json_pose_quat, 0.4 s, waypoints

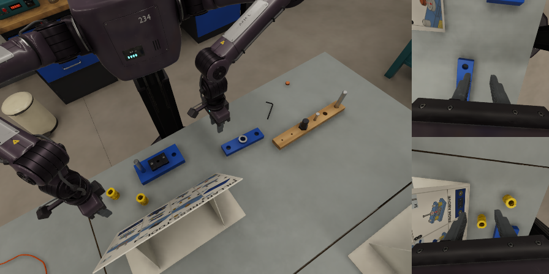R 479 -314 168, 0 0 -100, -95 -30 0, 52. L 363 138 141, 1 -1 -100, -100 -9 -1, 35. Base. Camera 817 -53 856, -51 16 -85, 43 90 -9
{"right": {"position": [0.479, -0.314, 0.168], "rotation": [0.001, -0.806, 0.592, 0.001], "gripper": 0.052}, "left": {"position": [0.363, 0.138, 0.141], "rotation": [0.000, -0.737, 0.676, -0.005], "gripper": 0.035}, "base": [0.000, 0.000, 0.000]}

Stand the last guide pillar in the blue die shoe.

{"right": {"position": [0.479, -0.313, 0.168], "rotation": [0.001, -0.806, 0.592, 0.000]}, "left": {"position": [0.386, 0.287, 0.151], "rotation": [0.002, -0.737, 0.675, -0.003]}}
